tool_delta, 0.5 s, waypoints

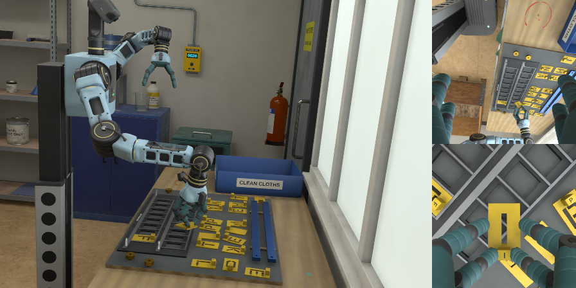R -50 569 1322, -15 97 18, 77 0 64, 30, tips 19 -23 132, 19 24 131, -19 14 129, -19 -13 129. L -232 208 1931, 3 94 -34, 99 1 10, 112, tips 19 66 131, 19 -66 131, -19 -66 131, -19 66 131. Base. Camera 652, 2 23 97, 100 -7 0

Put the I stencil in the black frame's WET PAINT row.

R529506534522500412499i500500500m500488495r500512495 L500500500500500500500 B500500500
